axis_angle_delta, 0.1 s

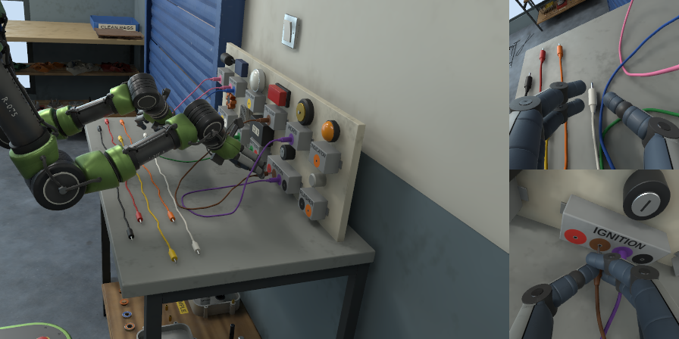R 710 -58 52, 82 -7 -57, 20 -90 40, 0, tips 0 -3 142, 12 0 144, -12 14 148. L 500 319 48, -5 82 -57, 89 -22 -40, 19, tips 0 19 145, 12 -17 146, -12 -18 146. Base. Camera 229 -1190 580, 35 85 -39, 93 -34 9

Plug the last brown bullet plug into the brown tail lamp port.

right position: 0.2 0.1 -0.1; rotation: -0.01 0.36 -0.93 4.3; thumb: 0.0 1.0 -0.5; index: 0.0 -0.6 -0.3; middle: 0.0 -1.9 -0.8
left position: 0.0 0.0 0.0; gripper: 1.9; thumb: 0.0 0.0 0.1; index: 0.0 0.0 0.0; middle: 0.0 0.0 0.0
base: 0.0 0.0 0.0
